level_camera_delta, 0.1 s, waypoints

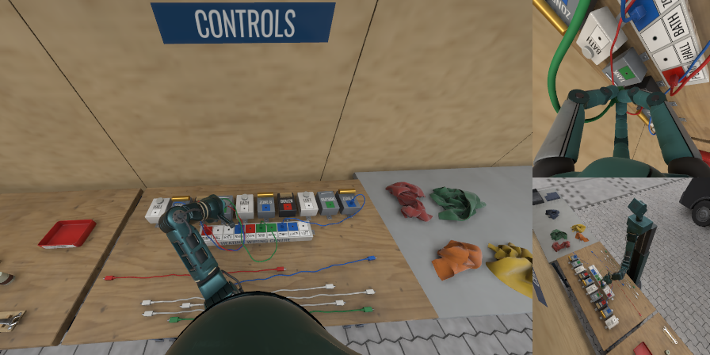R -192 608 417, 0 82 57, -91 24 -35, 4, tips 0 -14 151, 2 1 146, -13 7 152. Base. Camera 771, 0 72 70, 100 0 0

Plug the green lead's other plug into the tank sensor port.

R491549538499501493496t500517490i489494492m522487485 B500500500
